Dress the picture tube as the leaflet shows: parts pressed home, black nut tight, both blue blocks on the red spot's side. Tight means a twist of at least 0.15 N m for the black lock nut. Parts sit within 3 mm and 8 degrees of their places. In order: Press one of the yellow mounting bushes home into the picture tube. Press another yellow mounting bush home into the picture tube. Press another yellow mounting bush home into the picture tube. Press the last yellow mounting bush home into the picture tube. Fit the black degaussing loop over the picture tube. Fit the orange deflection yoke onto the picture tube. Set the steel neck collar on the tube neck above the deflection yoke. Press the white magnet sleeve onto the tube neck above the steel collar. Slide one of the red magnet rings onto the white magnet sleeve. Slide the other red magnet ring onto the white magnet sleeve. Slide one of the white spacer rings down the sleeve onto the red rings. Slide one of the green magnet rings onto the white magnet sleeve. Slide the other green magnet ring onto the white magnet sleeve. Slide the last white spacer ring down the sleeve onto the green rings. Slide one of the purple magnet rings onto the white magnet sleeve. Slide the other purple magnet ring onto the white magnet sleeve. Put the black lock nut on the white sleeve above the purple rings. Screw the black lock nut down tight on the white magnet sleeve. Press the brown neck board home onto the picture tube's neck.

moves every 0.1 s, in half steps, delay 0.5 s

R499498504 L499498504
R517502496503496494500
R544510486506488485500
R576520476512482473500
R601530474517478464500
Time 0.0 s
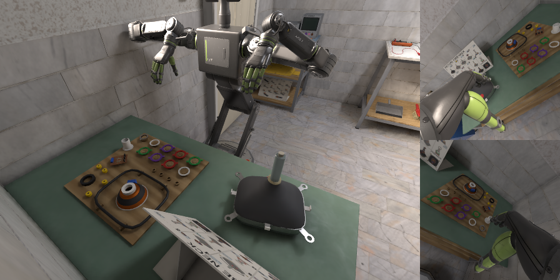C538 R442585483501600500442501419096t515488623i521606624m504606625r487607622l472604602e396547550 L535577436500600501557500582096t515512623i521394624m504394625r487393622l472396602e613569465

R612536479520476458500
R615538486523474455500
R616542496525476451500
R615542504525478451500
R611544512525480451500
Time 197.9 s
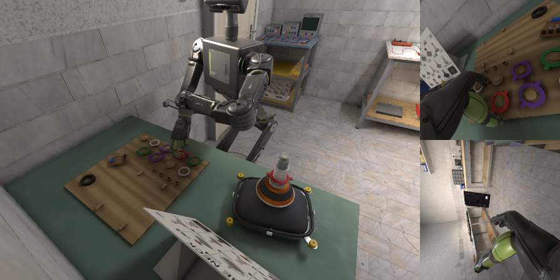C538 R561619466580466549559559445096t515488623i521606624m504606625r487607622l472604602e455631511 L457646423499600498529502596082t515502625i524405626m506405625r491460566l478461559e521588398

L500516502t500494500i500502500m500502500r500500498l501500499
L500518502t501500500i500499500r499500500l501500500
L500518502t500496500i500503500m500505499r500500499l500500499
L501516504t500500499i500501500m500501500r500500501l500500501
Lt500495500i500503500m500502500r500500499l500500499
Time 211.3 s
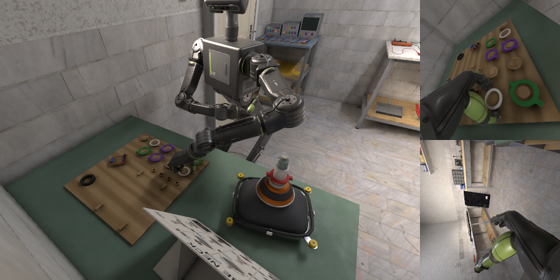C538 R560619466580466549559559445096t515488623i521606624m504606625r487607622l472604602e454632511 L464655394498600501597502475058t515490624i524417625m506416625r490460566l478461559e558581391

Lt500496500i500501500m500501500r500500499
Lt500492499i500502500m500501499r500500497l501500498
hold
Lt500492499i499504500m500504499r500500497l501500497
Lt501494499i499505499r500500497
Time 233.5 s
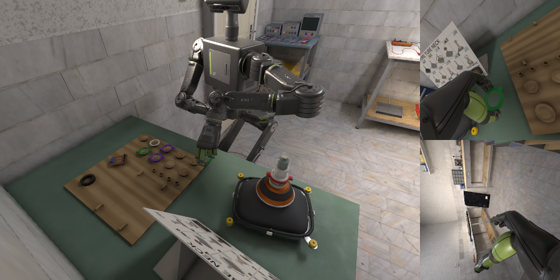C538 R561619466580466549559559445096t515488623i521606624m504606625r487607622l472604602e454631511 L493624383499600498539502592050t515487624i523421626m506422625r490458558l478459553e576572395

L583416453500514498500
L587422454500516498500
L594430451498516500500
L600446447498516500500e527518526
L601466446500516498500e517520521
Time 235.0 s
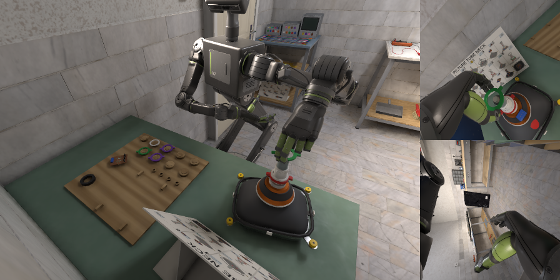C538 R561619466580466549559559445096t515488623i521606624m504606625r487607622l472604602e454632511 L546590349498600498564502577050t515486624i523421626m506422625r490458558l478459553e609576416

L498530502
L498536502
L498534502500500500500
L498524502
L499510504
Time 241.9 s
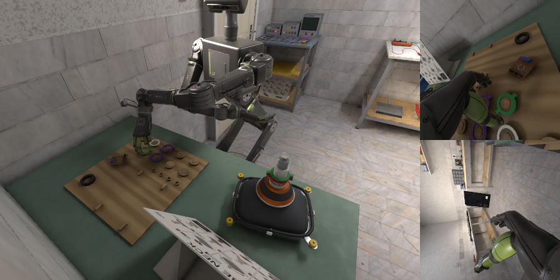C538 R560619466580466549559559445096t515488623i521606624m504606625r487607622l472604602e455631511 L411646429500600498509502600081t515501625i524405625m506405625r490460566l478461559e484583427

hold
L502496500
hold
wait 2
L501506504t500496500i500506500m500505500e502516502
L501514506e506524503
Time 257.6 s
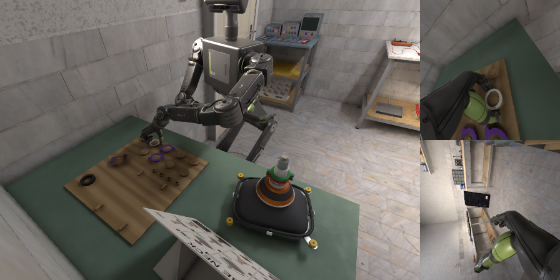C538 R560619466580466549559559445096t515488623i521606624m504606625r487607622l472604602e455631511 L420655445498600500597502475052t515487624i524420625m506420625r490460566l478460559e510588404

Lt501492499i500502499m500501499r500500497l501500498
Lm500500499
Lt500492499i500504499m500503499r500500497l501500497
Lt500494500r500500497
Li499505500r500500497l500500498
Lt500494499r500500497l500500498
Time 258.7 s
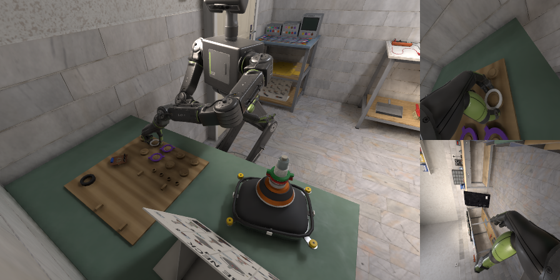C538 R560619466580466549559559445096t515488623i521606624m504606625r487607622l472604602e455631511 L420655445498600500597502475046t515484625i524424625m506424625r490460560l479460555e510588404

L589446430500484500500
L589450430500482498500
L588452432500482498500
L589450430500482498500e609468487
L589450430500482498500
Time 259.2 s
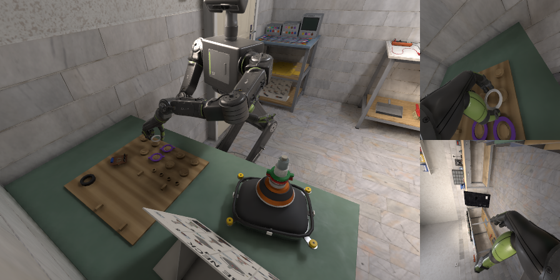C538 R560619466580466549559559445096t515488623i521606624m504606625r487607622l472604602e455631511 L431641436497600500598503480046t515485624i524424625m506424625r490459558l479459553e523579396

L588448432500482498500
L588448432500480498500
L588448432500478500500
L588448432500478500500
L588448432498478498500
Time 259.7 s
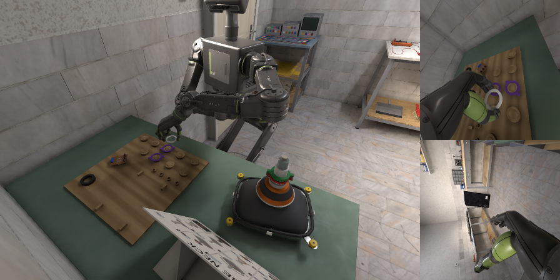C538 R560619466580466549559559445096t515488623i521606624m504606625r487607622l472604602e454632511 L456627415498600500600502498046t515485624i524424625m506424625r490458558l478459553e553572391

L588448434498478498500
L588448436500476498500
L588446434500476498500
L590446434500476500500
L590448436500476500500
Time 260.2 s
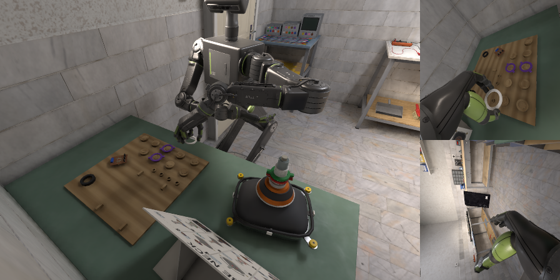C538 R561619466580466549559559445096t515488623i521606624m504606625r487607622l472604602e454632511 L480614395498600500598502518046t515485624i524424625m506424625r490458558l478459553e581570397

L592450434500474498500
L592452434500474498500
Re502500500 L594456436498474500500e527514524
L596458437498476500500
L596466437500476500500
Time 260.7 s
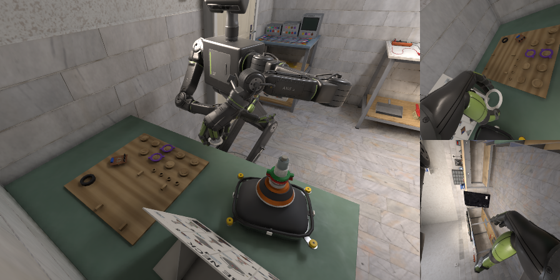C538 R561619466580466549559559445096t515488623i521606624m504606625r487607622l472604602e454632511 L503601378498600499592502538046t515485624i524424625m506424625r490458558l478459553e598571407

L595476439500476498500
L582492449498480498500
L558510464498486498500
L531516480
L511508493500498500500
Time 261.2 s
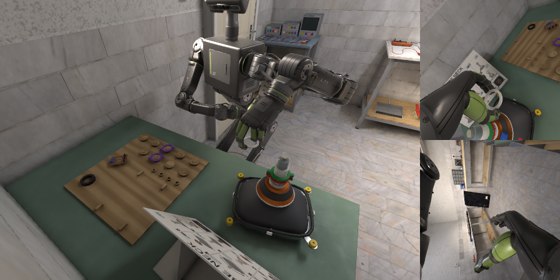C538 R561619466580466549559559445096t515488623i521606624m504606625r487607622l472604602e454632511 L529589360497600499581503559046t515485624i524424625m506424625r490458558l478459553e606574413

L500500500500498500500
hold
hold
hold
hold
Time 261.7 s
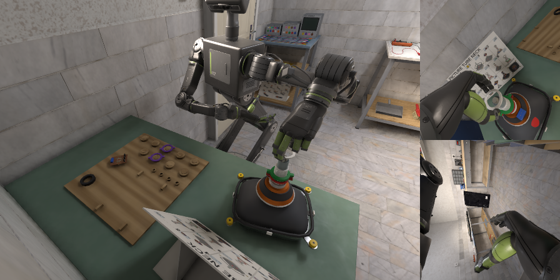C538 R561619466580466549559559445096t515488623i521606624m504606625r487607622l472604602e454632511 L546590349498600499572502569046t515485624i524424625m506424625r490458558l478459553e609575416

L495498503
hold
hold
hold
L498518500
L496538499
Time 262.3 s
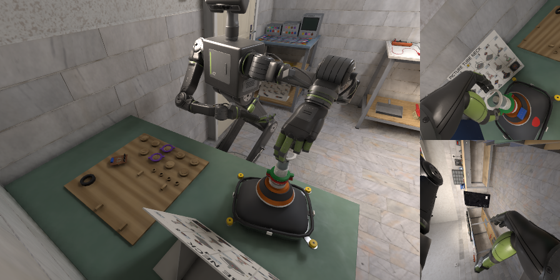C538 R561619466580466549559559445096t515488623i521606624m504606625r487607622l472604602e454632511 L546590349499600499572502570046t515485624i524424625m506424625r490458558l478459553e609575416

L498544500
L498538502
L497522504
hold
hold
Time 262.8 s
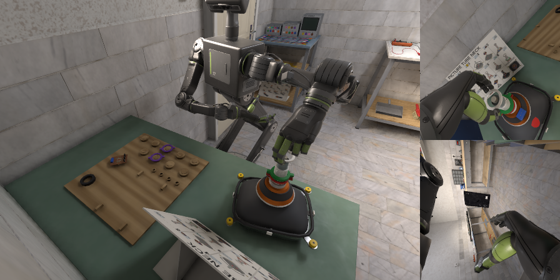C538 R561619466580466549559559445096t515488623i521606624m504606625r487607622l472604602e454632511 L546594349499600499572502570046t515485624i524424625m506424625r490458558l478459553e610575417

hold
L500500500
L500502498e496510497
Le498506498
hold
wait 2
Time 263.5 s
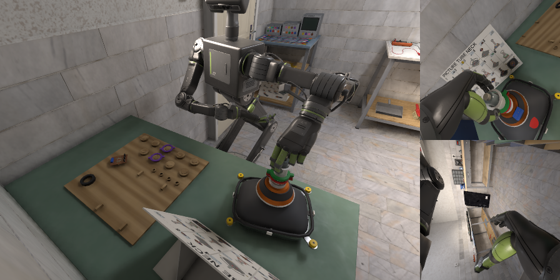C538 R561619466580466549559559445096t515488623i521606624m504606625r487607622l472604602e454632511 L546600349499600499572502570046t515485624i524424625m506424625r490458558l478459553e611576419

L497500504
L497502504
L500506502
L500508502
hold
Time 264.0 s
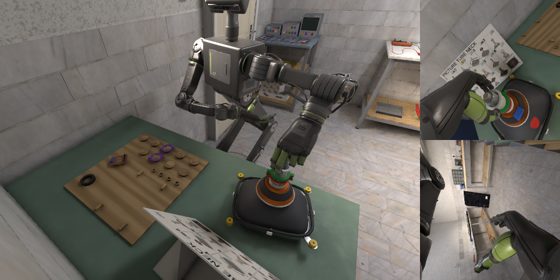C538 R561619466580466549559559445096t515488623i521606624m504606625r487607622l472604602e454632511 L546600348499600499572502570046t515485624i524424625m506424625r490458558l478459553e611576419

hold
L498498502
hold
L498500502
L498508502
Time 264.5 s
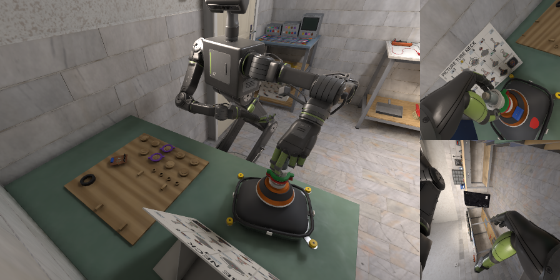C538 R561619466580466549559559445096t515488623i521606624m504606625r487607622l472604602e454632511 L546602349499600499572502570046t515485624i524424625m506424625r490458558l478459553e611577419

L498518502
L500522502
L500518502
L498508502
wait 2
L498500502t501496500i500502500m500501500
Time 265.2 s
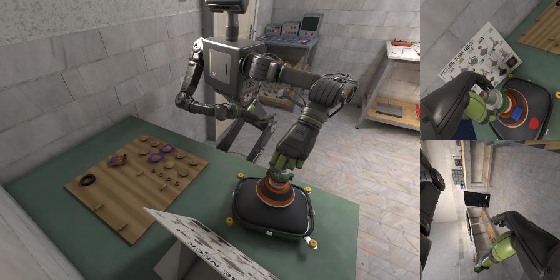C538 R561619466580466549559559445096t515488623i521606624m504606625r487607622l472604602e454632511 L546606349499600499572502570046t515485624i524424625m506424625r490458558l478459553e612577420

Lt501500500i500500501m500501500
Lt500502500i500498500m500498500
L500494502t500504500i500496500m500496500
L500468502t500510500i500488499m500488500r500500502l500500502
L497438504500502500500t500516500i500482499m500483500r500502503l500501504
L482426514500508500500t500512500i500486500r500502504
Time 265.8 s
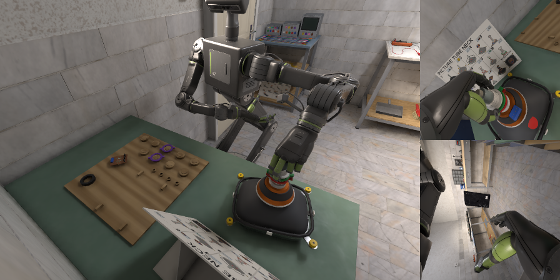C538 R561619466580466549559559445096t515488623i521606624m504606625r487607622l472604602e454632511 L546607349499600498572502570046t515485624i524424626m506424625r490458558l478459553e612577421

L464432527500516500500r500502504l501501504
L435470543500530500500i500499500
L409512556500542500500r500500502
L399536560500548500500r500500502l500500501
L399540560500548500500
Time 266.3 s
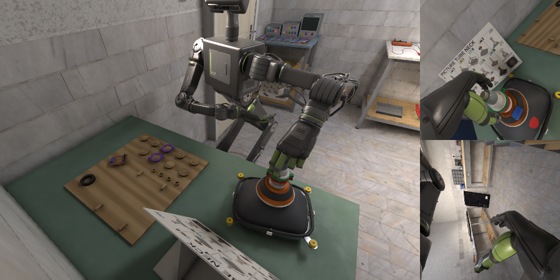C538 R561619466580466549559559445096t515488623i521606624m504606625r487607622l472604602e454632511 L545599349499600499573502569075t515498624i524408625m506409625r490459561l478460556e610576418

L399544558500548500500r500499502
L399546556500550500500
L399548554500548500500
L399550554500548500500
Re502500500 L402550553502548502500e429490456
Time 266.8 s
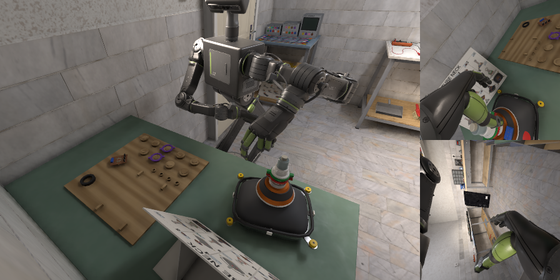C538 R561619466580466549559559445096t515488623i521606624m504606625r487607622l472604602e454632511 L521599364498600499593502536082t515502624i524405625m506405625r490460565l478461559e604573412

L402550553502548502500e419492456
L402548553500548502500e407496459
L401550555500548500500e398502463
L402548553500548502500e393506471
L401548555500550502500
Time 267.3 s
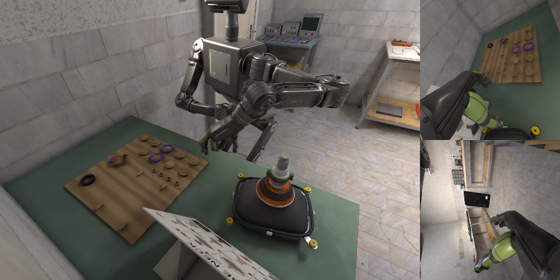C538 R561619466580466549559559445096t515488623i521606624m504606625r487607622l472604602e454632511 L496612378499600500600501494082t515502624i524405625m506405625r490460566l478461559e588571400

L403548557498550502500
L403546557498548502500
L403542559500548500500
L403542561500550500500e363530527
L404538563500548502500e363528541
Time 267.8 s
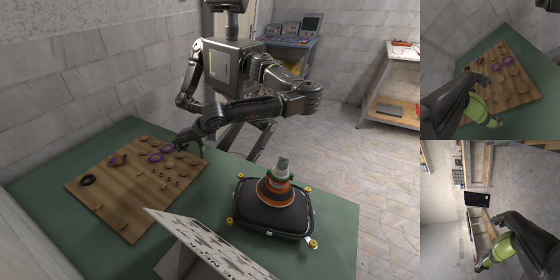C538 R560619466580466549559559445096t515488623i521606624m504606625r487607622l472604602e455632511 L469626392499600501586502450082t515502624i524405625m506405625r490459566l478461559e558572391

L410536562498544502500e369528554
L430532551498534502500e395526554
L455524536500524502500e429520545
L479510519
hold
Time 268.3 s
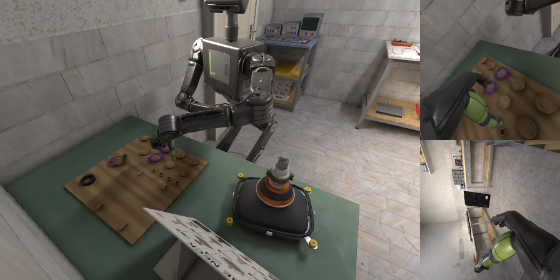C538 R560619466580466549559559445096t515488623i521606624m504606625r487607622l472604602e455632511 L442640408500600502554502416082t515502624i524405625m506405625r490459566l478461559e521580396

L500498502498500500500
hold
hold
hold
hold
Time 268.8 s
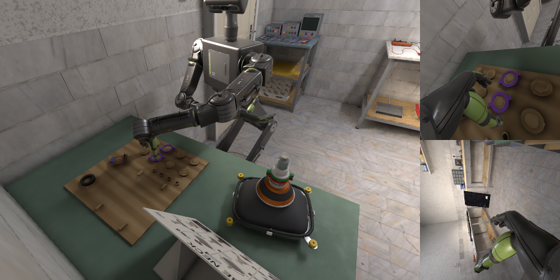C538 R560619466580466549559559445096t515488623i521606624m504606625r487607622l472604602e455632511 L428646418499600502533502406082t515502624i524405625m506405625r490459566l478461559e505584406

L504498501
hold
hold
L501496504
hold
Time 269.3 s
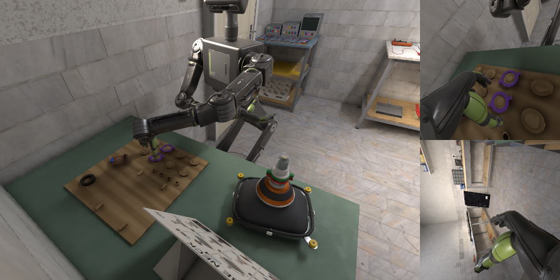C538 R560619466580466549559559445096t515488623i521606624m504606625r487607622l472604602e455632511 L428647418500600502533502406082t515502624i524405625m506405625r490459566l478461559e504584406

hold
L500510502t500494500i500505500m500505500
L500520502
L500524502t500494500i500505500m500505500
L500524502t500495500i500505500m500505500
L500524502t500495500i500503500m500502500r500500499
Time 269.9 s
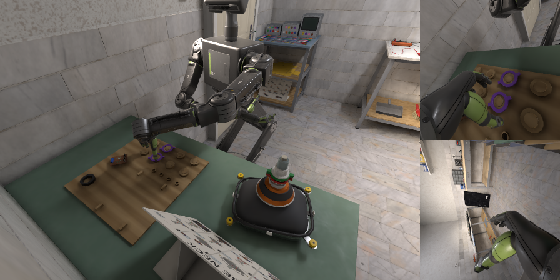C538 R560619466580466549559559445096t515488623i521606624m504606625r487607622l472604602e455632511 L429647418499600502533502406081t515502624i524405625m506405625r490459566l478461559e505584406

L500522502t500498500i500503500m500502500
L500512502t500496500i500503500m500502500
Lt500501500i500501500m500501500
Lt500501500
hold
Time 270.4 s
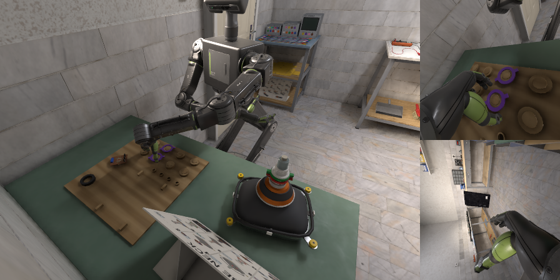C538 R560619466580466549559559445096t515488623i521606624m504606625r487607622l472604602e455632511 L429654418500600502533502406065t515492624i524413625m506412625r490459566l478461559e504588407

Lt500495500i500505500m500505500
hold
L502498502t500495500i500505500m500505500
Lt500496500i500505500m500505500
Lt500496500i500505500m500505500
Lt500501500i500499500m500505500
Lt500497500i500501500m500501500
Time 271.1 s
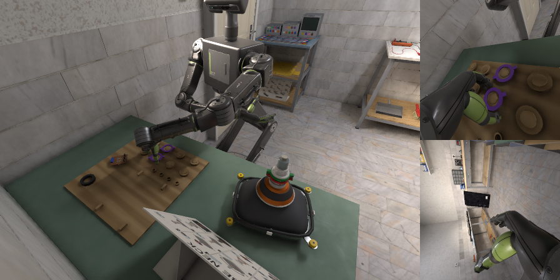C538 R560619466580466549559559445096t515488623i521606624m504606625r487607622l472604602e455632511 L429655418500600502533502406055t515488624i524418625m506418625r490460566l478461559e503589408

Lt501492500i500503500m500501500r500500498l501500498
Lr500500497
Lm500503499r500500497l501500497
Lt500493499i499504499r500500497
Lr500500497l500500498
Lr500500497l500500498
L502492502500498500500
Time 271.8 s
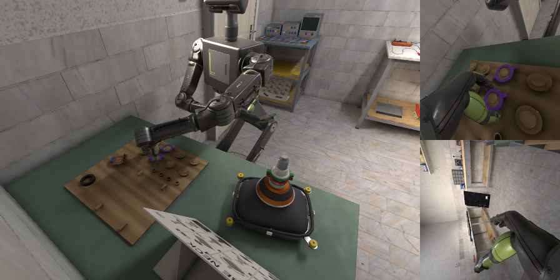C538 R560619466580466549559559445096t515488623i521606624m504606625r487607622l472604602e455632511 L429655418500600502533502406051t515486625i524421626m506421626r490460564l479461558e504589408

L504468501500496500500i500504500r500499498l500499498
L508440497500490500500
L527420484500472500500e561452454
L547414468500452500500e595444441
L560414458500442500500e617440444
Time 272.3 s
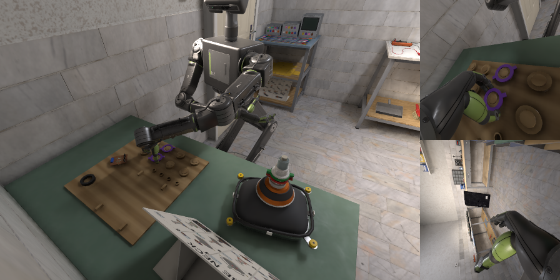C538 R560619466580466549559559445096t515488623i521606624m504606625r487607622l472604602e455632511 L429654418500600502534502406050t515487624i524421625m506421625r490460560l479461554e504589408

L567418455500442500500
L571420452502442500500
L574420448502442500500
L579430444500442498500
L581432441500442498500e609464503
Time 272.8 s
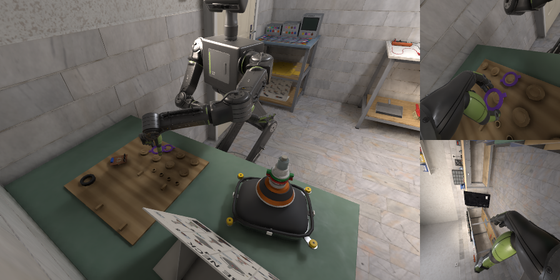C538 R561619466580466549559560445096t515488623i521606624m504606625r487607622l472604602e455632511 L439633409499600501566501425050t515486624i524421625m506421625r490459559l478460553e524576395

L585434441500442498500e606472511
L587438442500442498500e599486516
L589444440500442498500e590496521
L589444440500442500500e585498526
L591448442500442500500
